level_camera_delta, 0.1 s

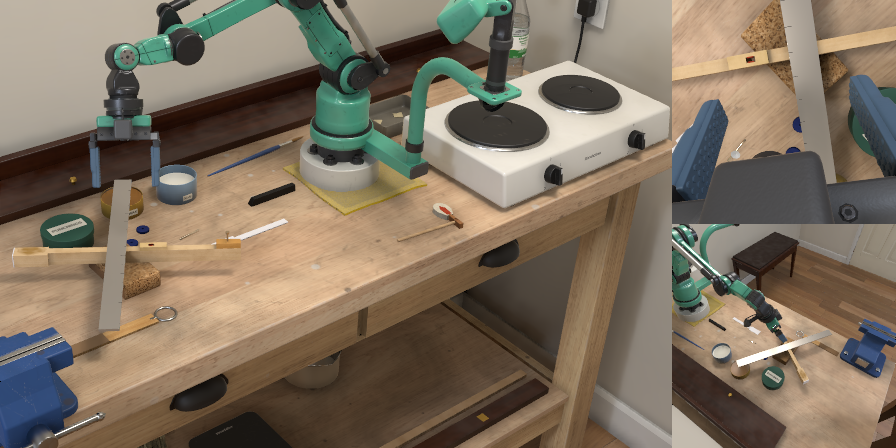R -277 840 1415, 5 90 -43, -99 0 -11, 76. Camera 992, 2 54 84, 100 -4 0

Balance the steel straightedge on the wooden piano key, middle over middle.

R504486510500500500500
